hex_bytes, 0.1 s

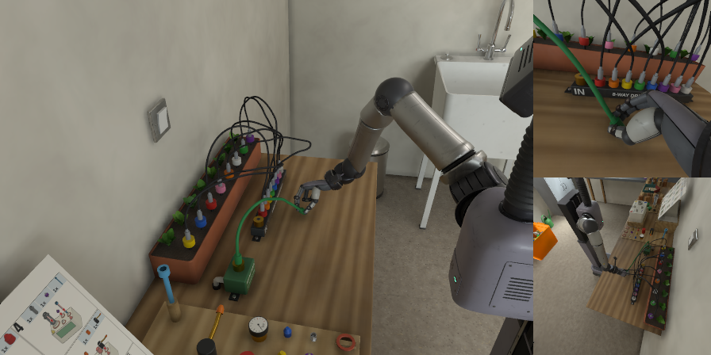R 72 774 977, -42 76 -49, -78 -3 62, 11, tips 13 26 104, 21 47 105, 6 51 105, -8 34 49. Base. Camera 808, -3 56 83, 100 5 0

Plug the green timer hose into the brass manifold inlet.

86380679F70287A832FEF80080080080080080080080080080080D7EC800800800
